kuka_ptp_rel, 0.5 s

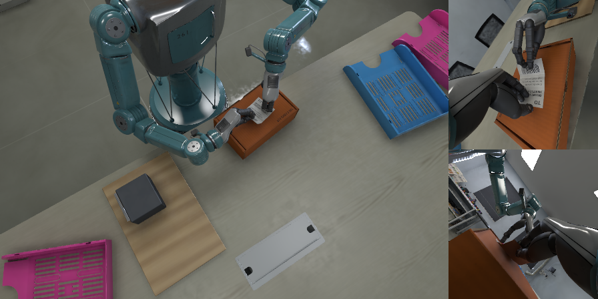R joints 41 24 -24 90 117 -65 -86, 519 -43 860, 17 81 -56, -14 58 80, 0, tips 14 42 124, 21 51 126, 4 52 124. L joints 79 30 -67 114 54 -80 35, 508 46 844, -6 5 -100, -77 64 7, 16, tips 15 -31 124, 21 -63 125, 4 -62 125. Torso joints 182. Base. Camera 798 -385 1744, -26 22 -94, 64 77 0

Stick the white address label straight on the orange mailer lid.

R: PTP_REL {A1 -0.07, A2 0.06, A3 0.00, A4 0.20, A5 -0.02, A6 0.08, A7 0.06}
R: SET_thumb({thumb_x 1.3, thumb_y -0.7, thumb_z 0.3})
L: PTP_REL {A1 1.01, A2 0.55, A3 0.96, A4 0.78, A5 1.50, A6 -1.10, A7 -0.04}
L: GRIP(18.8)
L: SET_middle({middle_x 0.0, middle_y 0.2, middle_z -0.4})
